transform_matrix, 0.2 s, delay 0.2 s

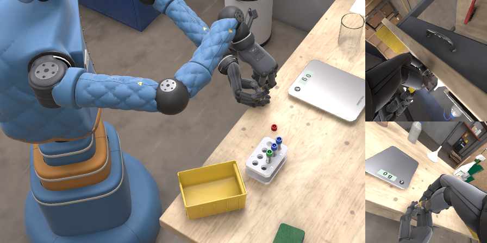R 648 -235 90, 2 0 -100, 58 -81 1, 0, tips 17 41 122, 24 53 124, 6 58 124, -14 42 57. L 659 -236 26, 88 -48 -5, 47 84 27, 0, tips 26 -48 120, 25 -60 123, 6 -33 82, -13 -48 118. Camera 314 -1375 1409, 5 62 -78, 98 -17 -7
right matrix: 0.811 0.585 0.021 0.648 0.585 -0.811 0.000 -0.235 0.017 0.012 -1.000 0.090; gripper: 0.000; thumb: 0.017 0.041 0.122; index: 0.024 0.053 0.124; middle: 0.006 0.058 0.124; ring: -0.014 0.042 0.057
left matrix: 0.086 0.473 0.877 0.659 0.261 0.839 -0.478 -0.236 -0.962 0.270 -0.051 0.026; gripper: 0.000; thumb: 0.026 -0.048 0.120; index: 0.025 -0.060 0.123; middle: 0.006 -0.033 0.082; ring: -0.013 -0.048 0.118

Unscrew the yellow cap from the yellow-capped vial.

right matrix: 0.810 0.586 0.001 0.645 0.586 -0.810 -0.001 -0.236 0.000 0.002 -1.000 0.068; thumb: 0.019 0.054 0.117; index: 0.023 0.046 0.122; middle: 0.006 0.050 0.121; ring: -0.013 0.042 0.058
left matrix: 0.089 0.475 0.876 0.659 0.265 0.836 -0.480 -0.236 -0.960 0.274 -0.052 0.034; thumb: 0.026 -0.065 0.110; index: 0.024 -0.048 0.118; middle: 0.006 -0.038 0.092; ring: -0.012 -0.039 0.112
